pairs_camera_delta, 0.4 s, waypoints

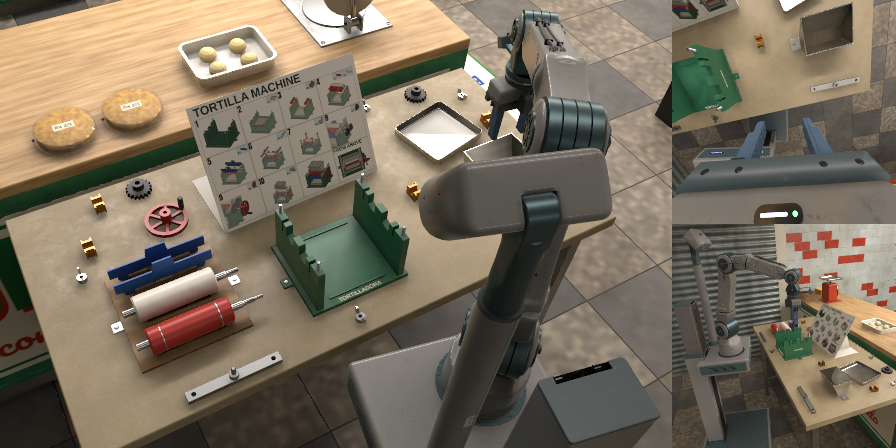R 336 -186 1395, -4 64 76, 94 -25 26, 52. Base. Camera 2103, 4 -64 -76

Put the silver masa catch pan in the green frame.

position x=-5 y=-7 z=+61 rotation rx=+0.6 ry=-10.7 rz=-12.7 grip=-28
